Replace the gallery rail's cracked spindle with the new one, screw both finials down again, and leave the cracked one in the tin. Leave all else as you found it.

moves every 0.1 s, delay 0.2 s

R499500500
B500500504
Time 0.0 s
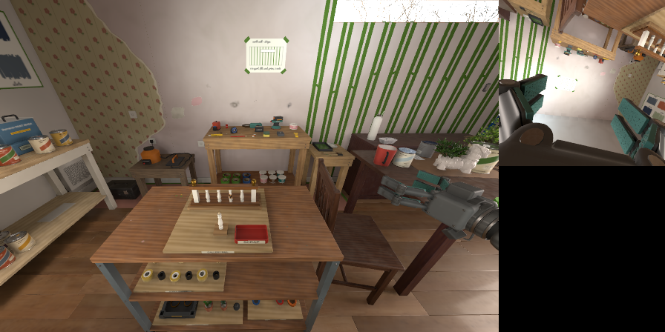C528 R601563344476507597403499476112e680572187

B500500515
B500500530
R498500502 B500500544
B500500556
B500500565
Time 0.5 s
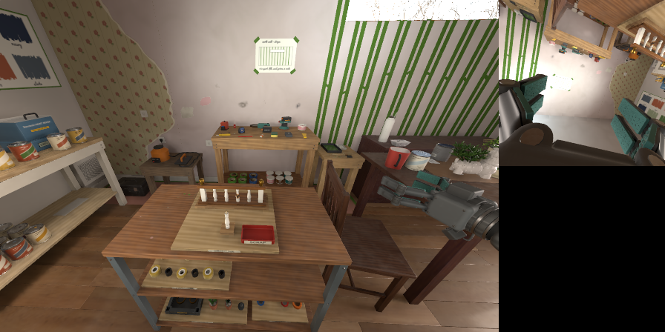C528 R601563344476507597403499476112e680572188

R499500501 B500500570
R498500501 B500500573
B500500571
R499499500 B500500567
B500500559
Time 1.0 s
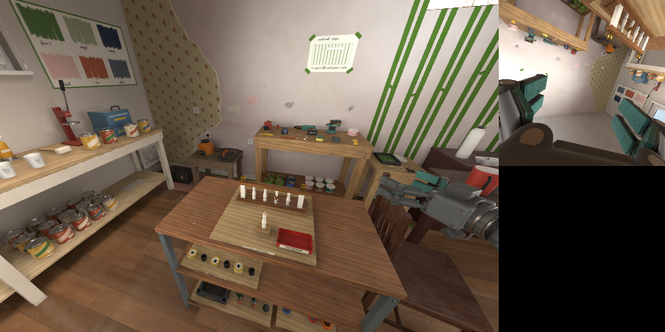C528 R600563344476508597403499476112e680571188

B500500548
B500500536
R500499499 B500500521
hold
R501500498
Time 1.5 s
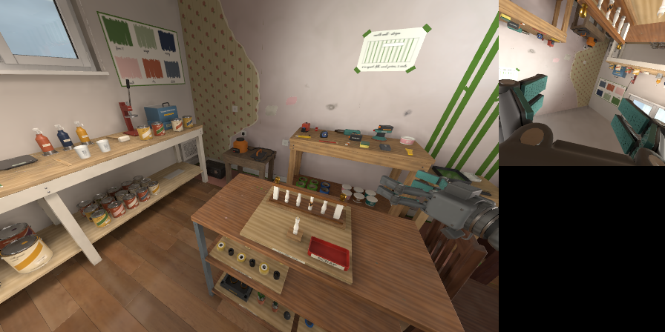C528 R601563344476508597403499476112e680571188

hold
hold
hold
hold
hold
R498500502
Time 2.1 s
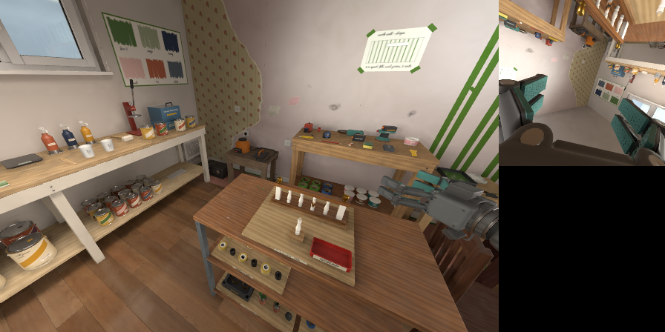C528 R601563344476507597403499476112e680572188

R496500504500499499500
R495499505500498499500
R494499506500498499500
R493500507500498498500
R492500509500497498500
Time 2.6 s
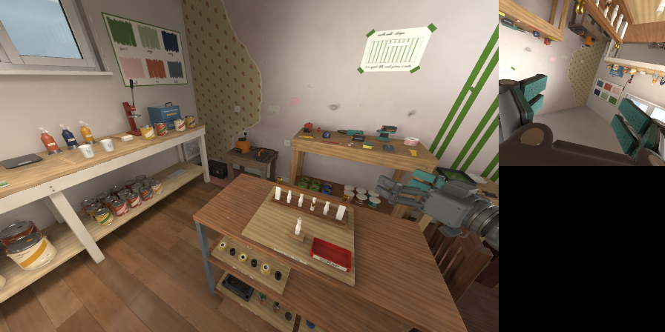C528 R599563346474508596403501474112e680569190

R490500510500497498500e500483512
R489501511500497497500e500482514
R488501512501496497500e499481516
R487502513500495497500e499480516
R486502513500495496500e498478517
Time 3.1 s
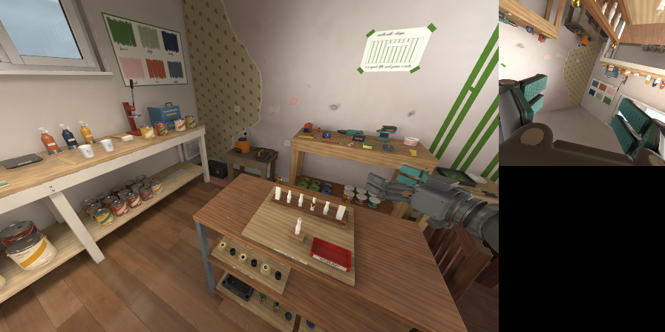C528 R594564352469509595405505468112e680561197

R485503514499495495500e497477520
R484505515499495495500e496475522
R483506515499494495500e494472522
R483508514498494494500e493472522
R484509515498494494500e491470523
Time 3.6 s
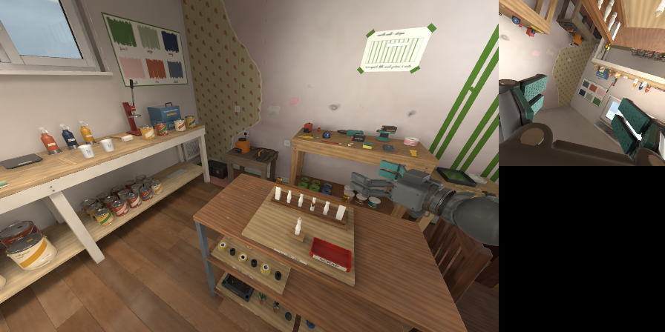C528 R586566359460513591410513458112e678548208

R483510515498494493500e489469525
R483511514497493493500e488469524
R484513513496493492500e486468524
R485515513496494491500e484467524
R486516513496494491500e481466525
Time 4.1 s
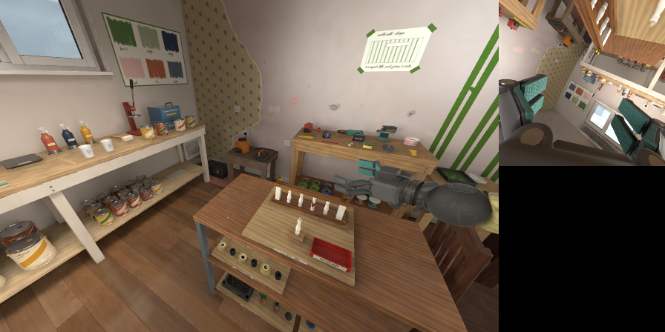C528 R578572367451523584418521447112e672532222

R488517512495494491500e479465524
R490518511495494490500e478465524
R492519510495494489500
R494520510494494489500
R497520509493495488500
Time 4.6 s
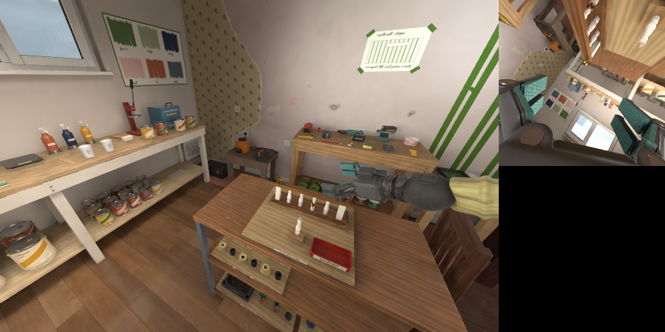C528 R572582373448539576430531436112e662515235

R499519508493496488500
R501518507494496487500e469469520
R505518507493497487500e470472519
R509518507493498487500e468472518
R510516506493498487500e466472517
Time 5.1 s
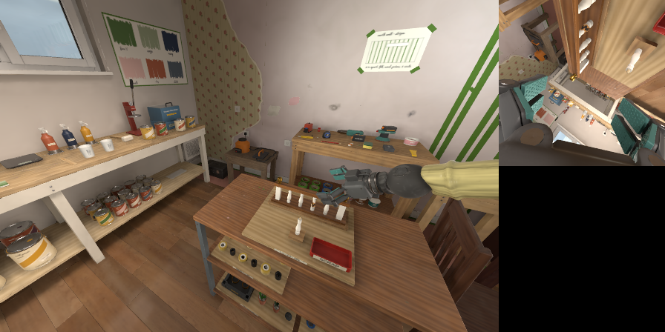C528 R573592378453559566443536426112e647499246

R511513505493498486500e465473516
R513511504494499486500
R516511505494500487500
R517508505494500487500e466480514
R518506504494500487500e467482512
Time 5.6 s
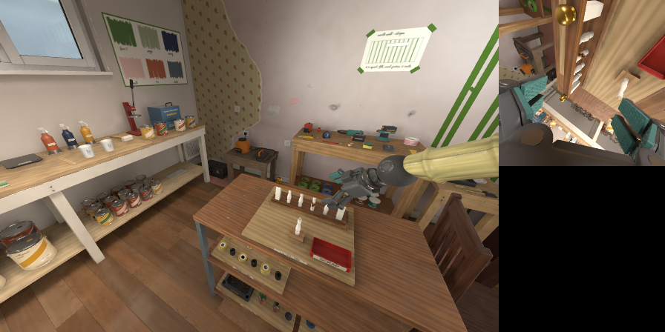C528 R580600381467576556455540420112e629486255

R518504503495501487500e467482511
R518502503495501487500e468484511
R518500503496501488500e469485510
R518498503496502489500e470487508
R517497503497502489500e472489508
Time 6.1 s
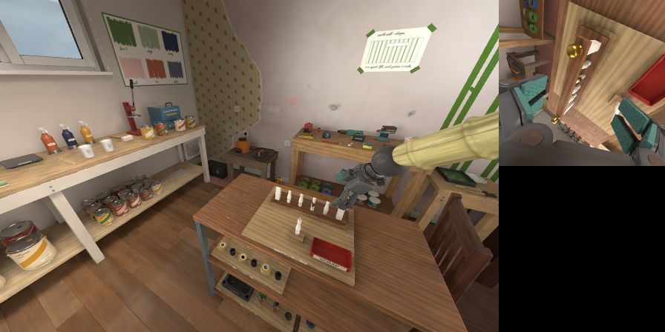C528 R590602382487586549463541417112e614478260

R516496503497502490500
R515496502497502491500
R513495502498501492500e479493505
R511495501498501493500e484494504
R510495501498501494500e485495504
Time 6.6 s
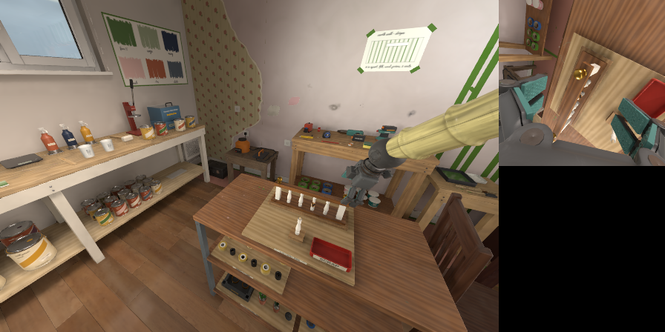C528 R599599384503590544468543415112e602473263

R508496501499501495500e486496503
R506497501499501496500e489497502
R504497501500501497500e492498502
R502499501500501498500e495499501
R501500500e498500501
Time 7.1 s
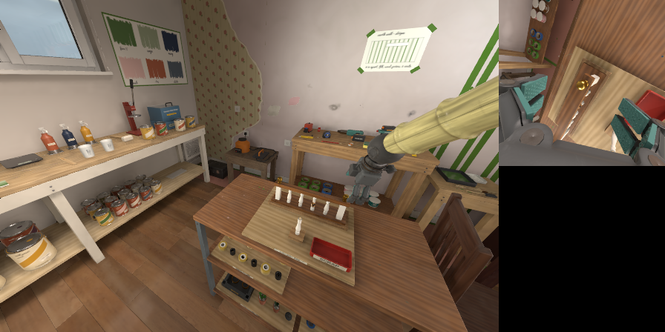C528 R603597384511590542470544415112e596471265

hold
hold
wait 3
R498499500
hold
hold
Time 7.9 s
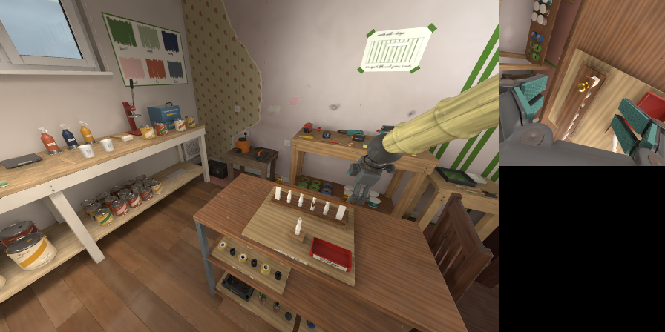C528 R603597384512590542470544415112e595471265

hold
R501503503496500501460
R501507507490500503460
R503513513483500505460
R504518516478499506460
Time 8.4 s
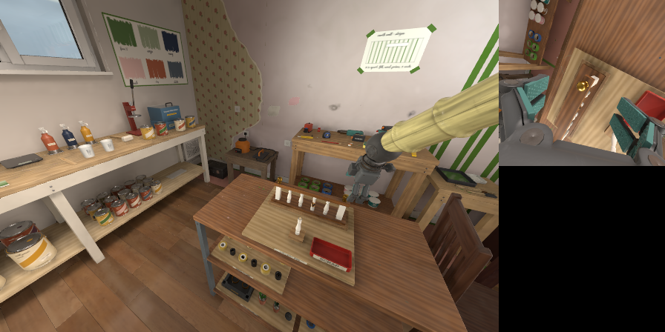C528 R603598386511593536469537412089e599474268

R503522516477499507478e525540543
R502524513480500506500e517538541
R501523508488500503500e508527530
R500520503495500501500
R499513500
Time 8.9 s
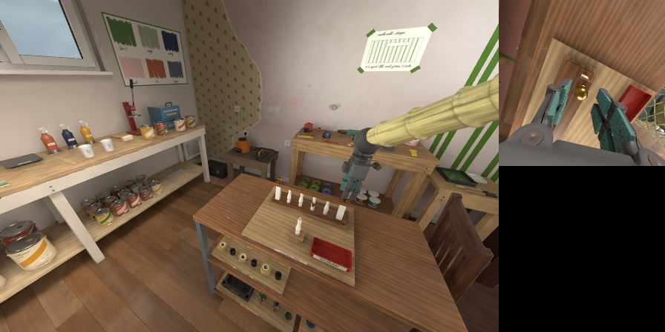C528 R604610392500600501468501405046e610492287

R499508500500500500500
R499505501
hold
hold
hold
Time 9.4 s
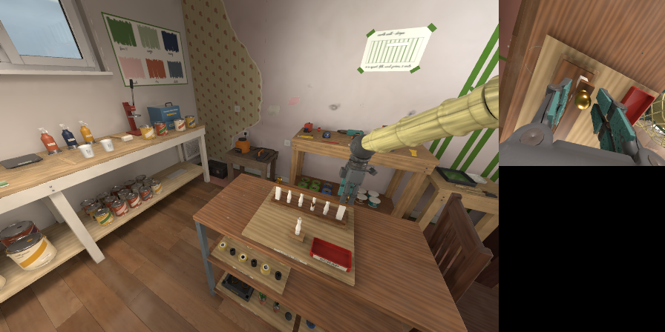C528 R604615393500600500468500405046e610494290

R501499499
hold
hold
hold
R499500500500500500472
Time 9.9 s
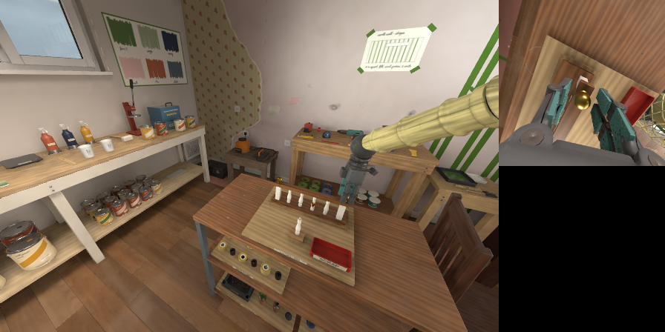C528 R605614393500600500468500405046e610494290

hold
hold
hold
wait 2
R500500500500488500500
R499499501501466500500e523511495
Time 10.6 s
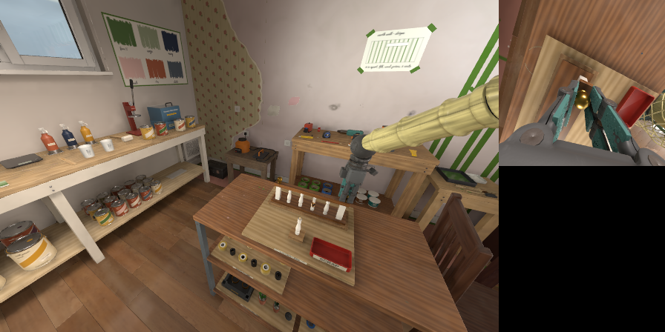C528 R605614393500600500468500405022e610494290

R499499500501450500500
R500499500501445501500e534520493
R499499500501444501500
R500499500501444501500e532522493
R501499499501444500500
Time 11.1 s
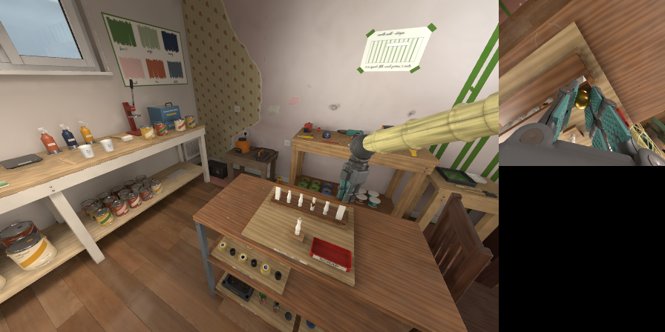C528 R605615393500600500540499408022e624502287

R501499499501445500500e528523494
R501498499501445501500
R501498500501445501500e523522496
R500498500501445500500
R501498500501445500500e518521497
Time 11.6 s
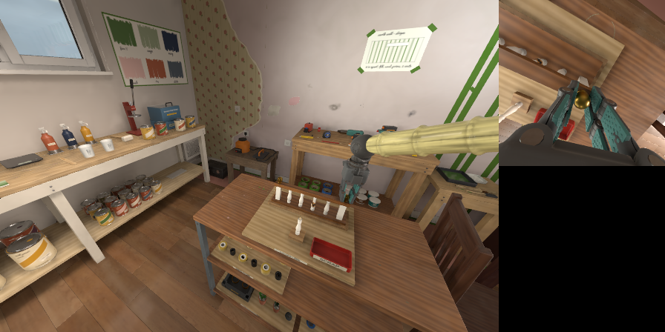C528 R605615392500600500599500489022e637513284

R501498500501444500500
R501498500500445500500e515520498
R501498500500445500500
R501498500501446500500e512517499
R501498500501447500500
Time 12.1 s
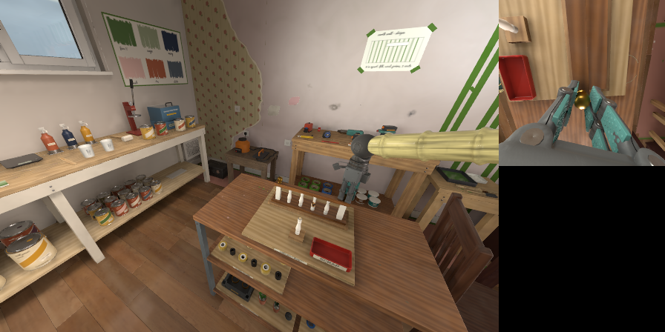C528 R605615392500600500561500579022e645524283

R502498500501448500500e510516499
R502498501501448500500
R501498501501447500500e508514500
R501498500501454500500
R501498500501473500500
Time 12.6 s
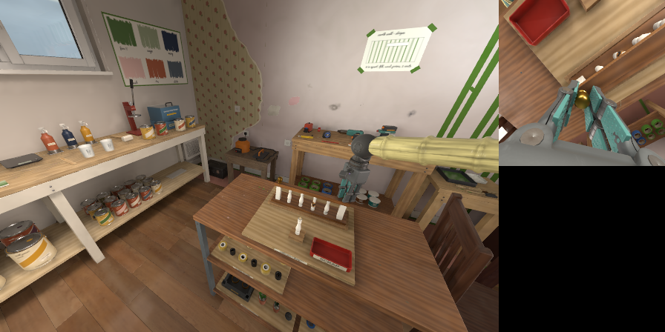C528 R605615393500600499467500594022e650532283

hold
hold
R500499500500501499512
R500500499500505499500
R500500499500523500500e499496498
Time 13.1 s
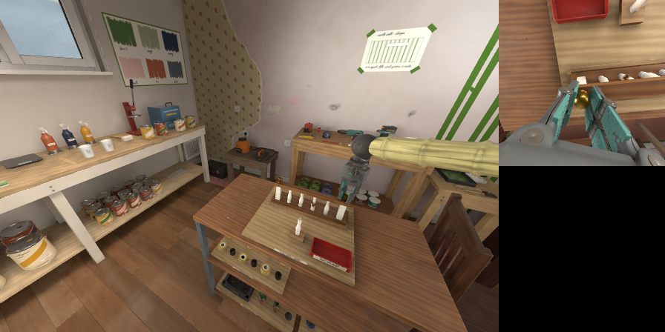C528 R605615393500600499437500578022e651534284

R498500500500542500500
R497500501500551500500e492487501
R497499501500553500500
R499500499499554500500e492486500
R500499500500554500500
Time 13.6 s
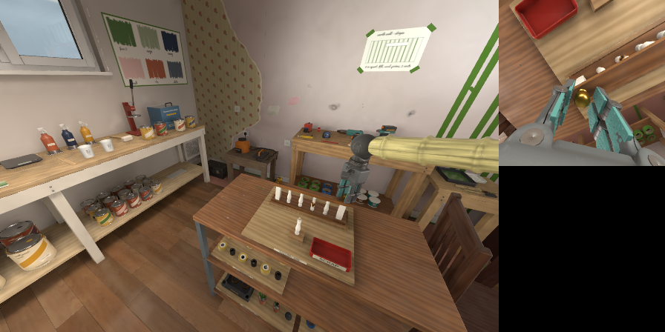C528 R604615393500600500495500600035e648528284

R500500500500554500500e490484500
R499499500499554500500
R499500499499554500500e487483501
R500499500500555500500
R501500499500555500500e486482501
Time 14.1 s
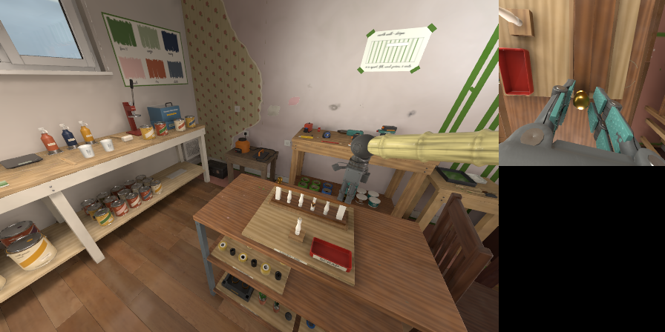C528 R605615393500600500582500558035e642519284

R500499500499554500500
R499500500499554500500e482482502
R499499500500554500500
R500499500500554500500e479480502
R500499500499554500500
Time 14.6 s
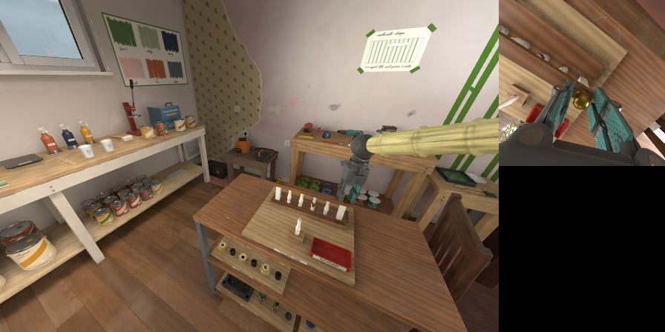C528 R605615393500600500592500460035e632509285

R499500500499554500500e475480505
R499500500500554500500
R500499499500554500500e471481505
R500499499499552500482
R499499501499535500500
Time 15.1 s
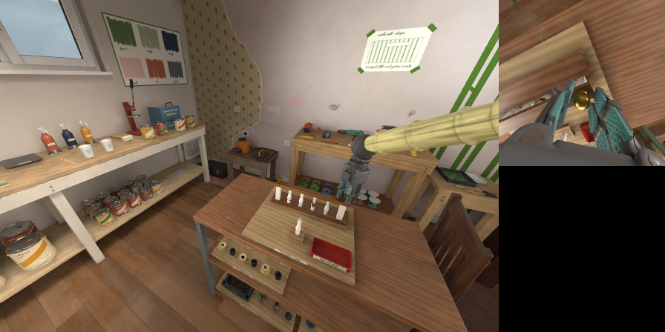C528 R605615393500600500515500401035e618498288

R499500501500512500500
R500500500501483500500e514506497
R499500500501458500500
R499500501501447500500e532519494
R499499501501444500500
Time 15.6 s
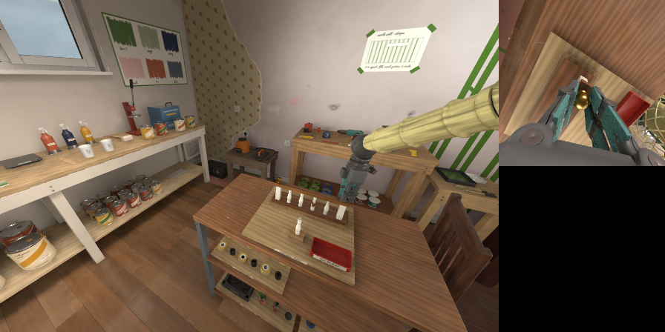C528 R605615393500600500493500400022e618498288

R499499501501445500500e530522494
R499499500501445501500
R500499500501445501500e527523495
R500499500501445501500
R500499500501445501500e523522496
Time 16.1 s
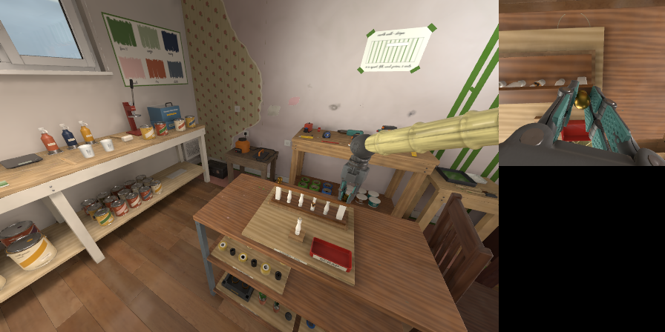C528 R605614393500600500581499442022e632508285

R500499500501445500500
R500499500501445500500e519522497
R500499500501446500500
R500499500501446501500e516520498
R500499500500445500500
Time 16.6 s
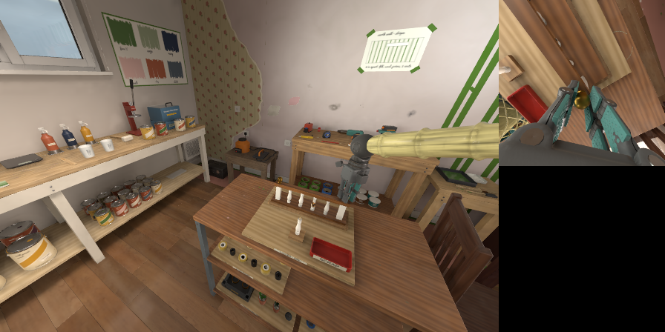C528 R605614393501600500592500540022e642519284

R500499500500445500500e513519499
R500499500501446500500
R500499500501447500500e511517499
R500499500501447500500
R500499500501448500500
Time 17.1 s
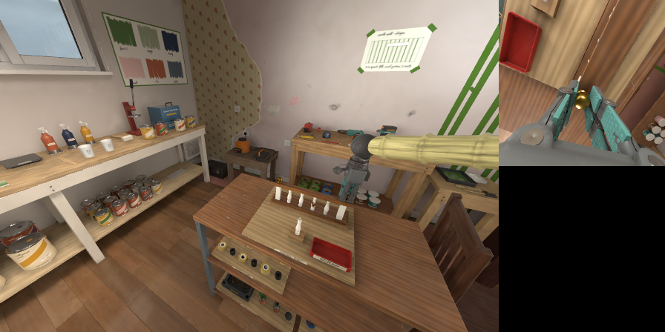C528 R605615393500600500514500599022e648529283

R501499500501449500500e508514499
R501499500501464500500
R501499500501484500500
hold
hold
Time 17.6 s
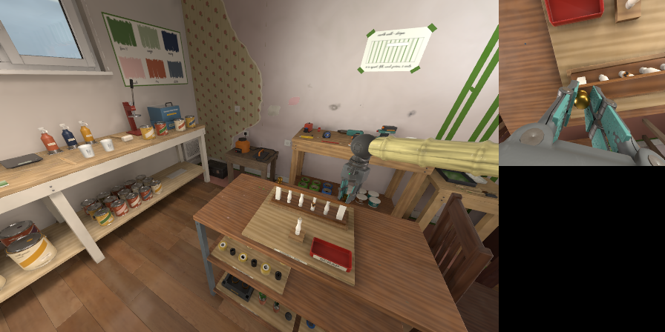C528 R604615392500600499438501579022e651534283

R500500500500501500513
R500500500500505500500
R500500500500523500500e498496500
R499500500500541500500
R498500501500551500500e493487500
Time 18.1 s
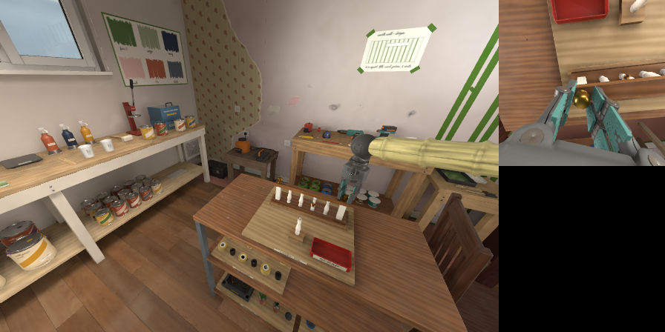C528 R605615393500600499443501582036e651533283

R498499501500554500500
R499500500500554500500e491485500
R499499500500554500500
R499499499499554500500e490484501
R499499500499554500500
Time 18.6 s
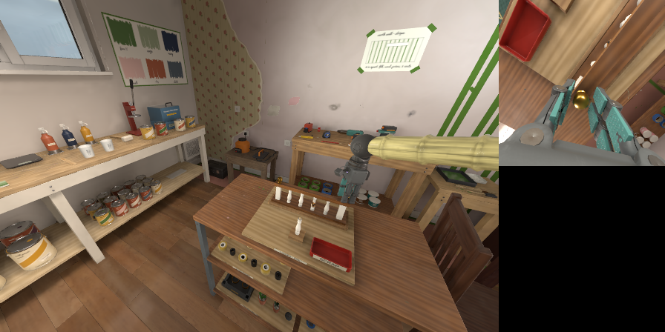C528 R605615393500600500534500594035e646525284

R501500499500554500500e489484500
R501499500500554500500
R500499499500554501500e486482501
R499499500500554500500
R499500500499554500500e482481503
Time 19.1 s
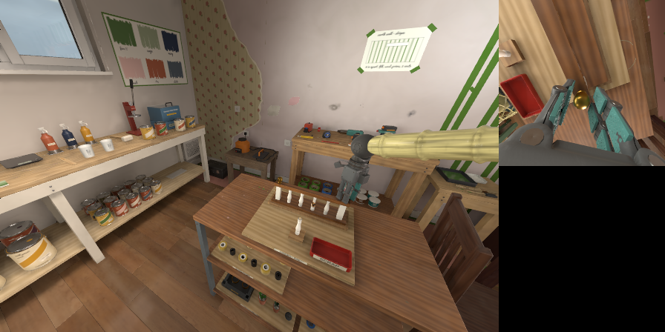C528 R605614393500600500598500520036e639516284

R499499500499554500500
R500500500499554500500e479481503
R500499500499554500500
R500499500500554500500e476481504
R500499500500554500500
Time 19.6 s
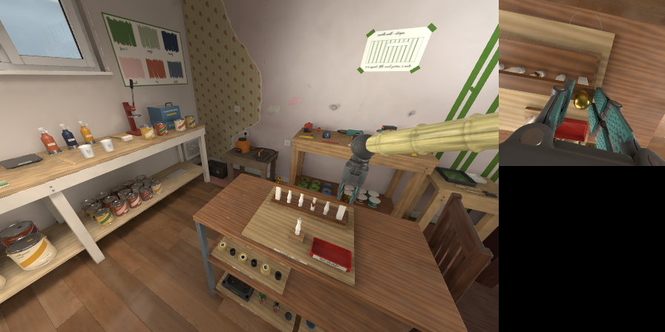C528 R605615393500600500569500427036e628505286

R500499500499554500500e472481506
R499499500499552500481
R499500500500535500500
R499500499500512500500
R500500500500483500500e513508497
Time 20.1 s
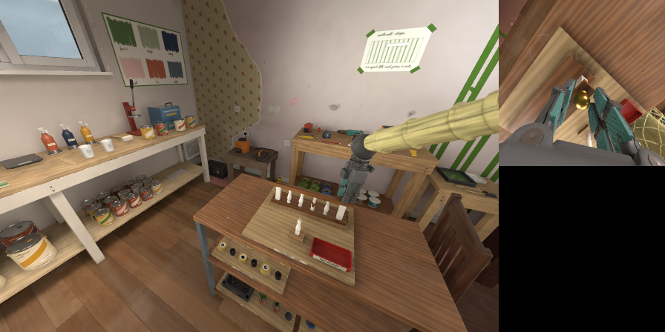C528 R605614393500600500479500402028e614496289

R500500500500458499500
R500500500501447500500e531520494
R499500501501445500500
R500500500501445500500e531522494
R500500500501445501500
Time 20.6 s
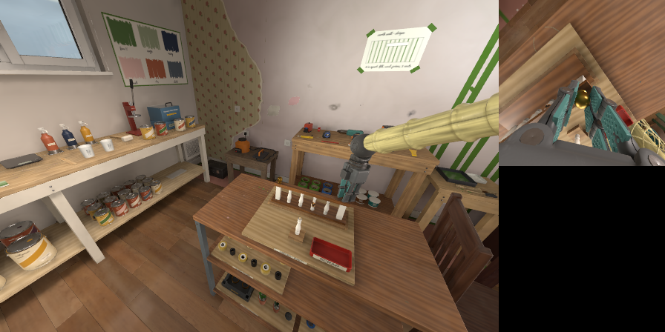C528 R605614393501600500533499406022e624502287

R500500501501445501500e527523495
R500500501501445501500
R500500501501445501500e522522496
R500500501501445501500
R500500501501445501500e519522497
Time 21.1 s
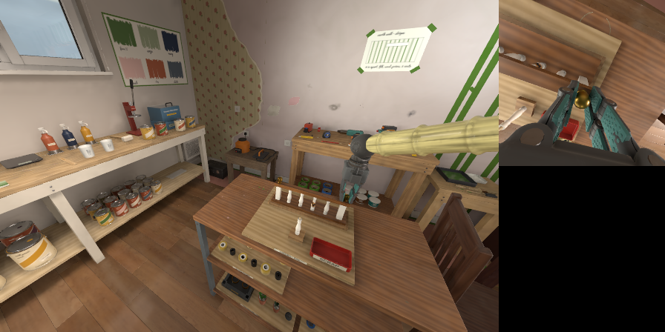C528 R605614393500600499598499479022e637513285

R500500501501445500500
R500500501501445500500e516521498
R500500500501445500500
R500500500501445501500e514519498
R499500500501446501500
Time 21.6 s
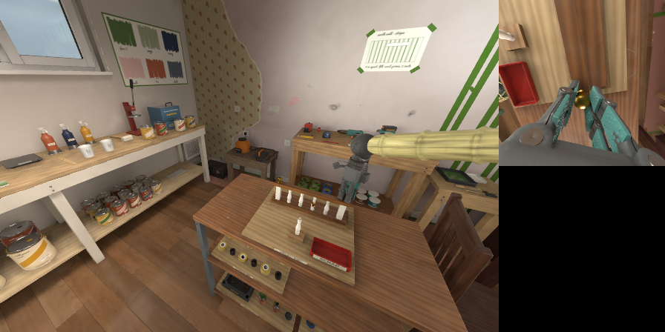C528 R605614393501600499569500573022e645523284

R499500500501446500500e511518499
R499500500501447500500
R499500500501448500500e509516500
R500500500501449500500
R500500500501463500500
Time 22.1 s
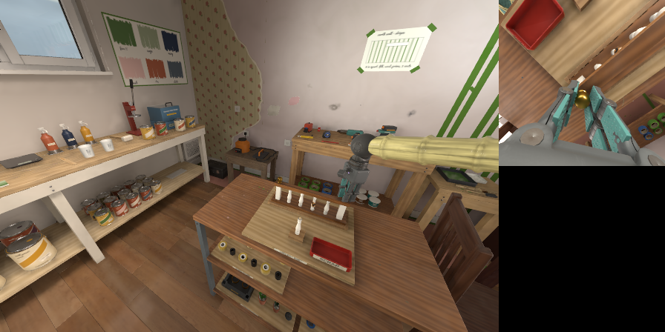C528 R605614393500600500476501597022e650532283

hold
R500500500500497500500
hold
R500500500500500501512
hold
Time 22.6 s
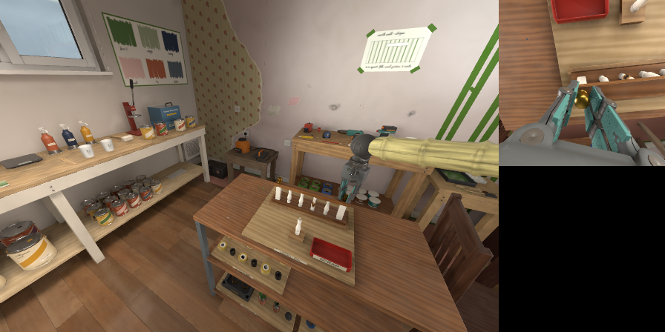C528 R605615393501600500437501578022e651534283

R500500500500502500500
R499500500500517500500e499498500
R498500500500536500500
R498499500500548500500e493488501
R499498500499553500500
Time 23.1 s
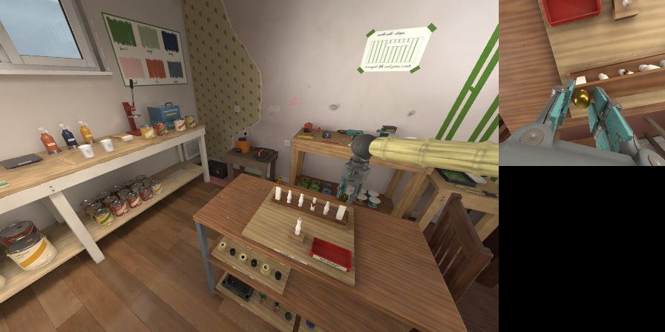C528 R605615393500600500460500592035e650533283

R499499500499554500500e492486501
R501500500500554500500
R500500500500554500500e491485500
R500499499499554500500
R499499500499554500500e488483501
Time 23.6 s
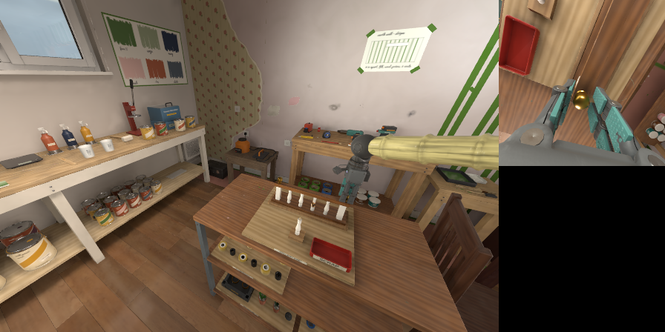C528 R605615393500600500556500583035e646525284

R499499500500555500500
R499499500500554500500e486482501
R500499500499554500500
R500499500499554500500e483482502
R500499500500554500500
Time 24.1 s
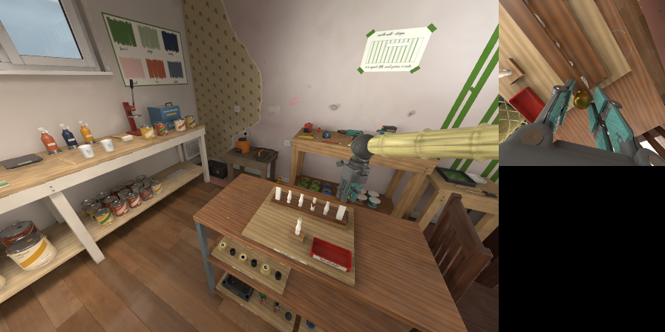C528 R605614393500600500600500496035e638515284

R499500499500554500500e481481503
R499499500499555500500
R499500500499554500500e476480505
R499499501500554500500
R500499500500554500500e473481505
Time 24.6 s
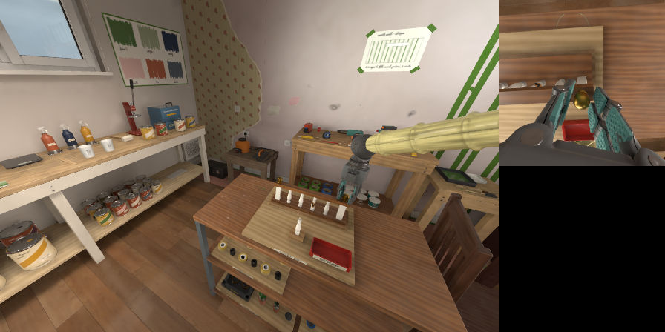C528 R605614393500600500550500413035e627504286

R500499500499554500482
R500500500499541500500e478487504
R500499500500519500500
R500499500500491500500
R499499501500465500500
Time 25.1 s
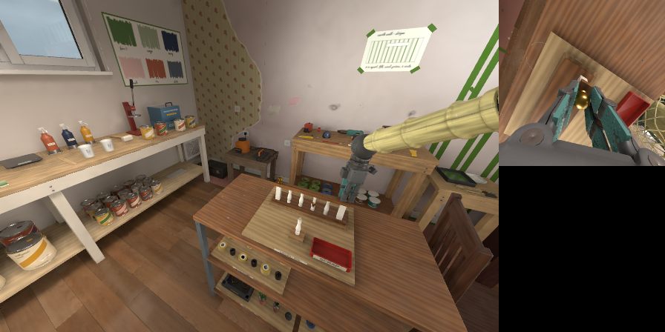C528 R605614393500600500474500403022e615496288

R499499501501450500500e529518494
R499499501501445500500
R499499501501444500500e531522494
R499499501501444501500
R499499501501444501500e526523495
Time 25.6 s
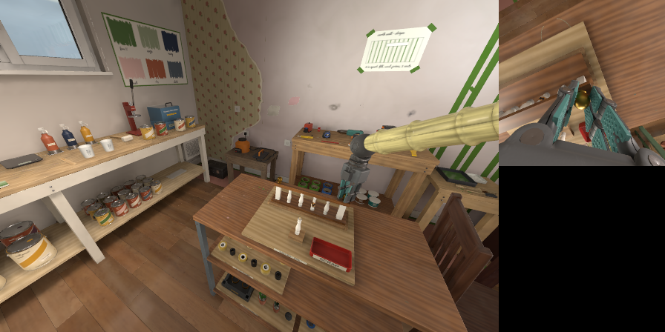C528 R605614393501600499554499416022e627505286

R499499501501444501500
R500499500501444501500e523522495
R500499500501445501500
R500499500501445501500e520522496
R500499500501445501500
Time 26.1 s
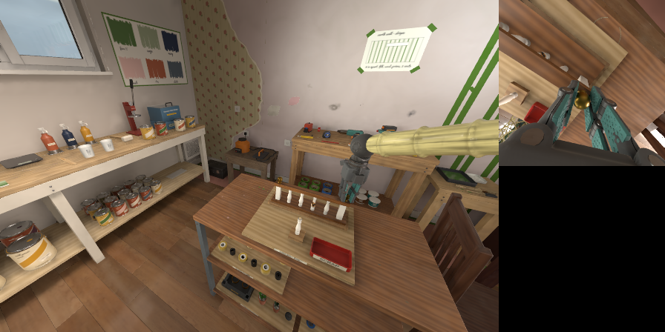C528 R605614393501600499600499503022e639515284

R500499500501445501500e517521497
R500499500501445500500
R500499500501445500500e513518499
R500499500501445500500
R500499500501446501500e511517499
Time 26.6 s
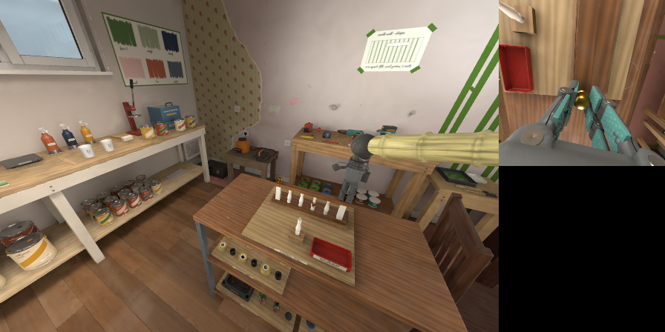C528 R605615393501600499549500587022e646526284

R500499500501448500500
R500499500501448500500e508515499
R500500500501448500500
R500500500501458500500e506512500
R500500500501478500500
